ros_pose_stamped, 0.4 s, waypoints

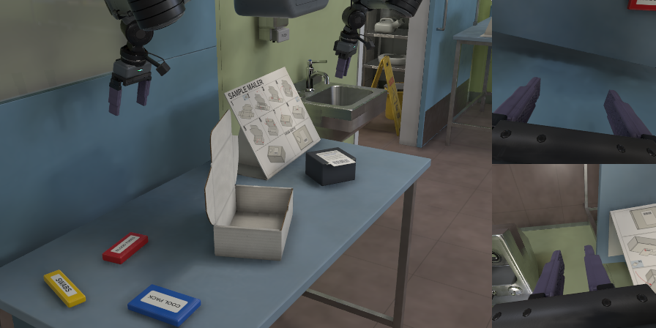R 3 -518 1083, 19 0 -98, 0 100 0, 32. L 275 368 1160, 26 -2 -97, 7 100 0, 94. Base. Camera -713 1516 1574, 45 -81 -37, -88 -48 -2
right_pose: {position: {x: 0.0029, y: -0.5177, z: 1.0829}, orientation: {x: 0.001, y: 0.996, z: -0.001, w: 0.093}}
right_gripper: {position: 0.0316}
left_pose: {position: {x: 0.2751, y: 0.3676, z: 1.1600}, orientation: {x: 0.033, y: 0.991, z: -0.005, w: 0.132}}
left_gripper: {position: 0.0939}
base: {forward: 0.0000, left: 0.0000, turn_left: 0.000}

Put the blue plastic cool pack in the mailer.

right_pose: {position: {x: 0.0030, y: -0.5178, z: 1.0828}, orientation: {x: 0.001, y: 0.996, z: -0.001, w: 0.093}}
left_pose: {position: {x: 0.1682, y: 0.4746, z: 1.1053}, orientation: {x: 0.022, y: 0.991, z: -0.003, w: 0.132}}
base: {forward: -0.0002, left: 0.0000, turn_left: 0.000}
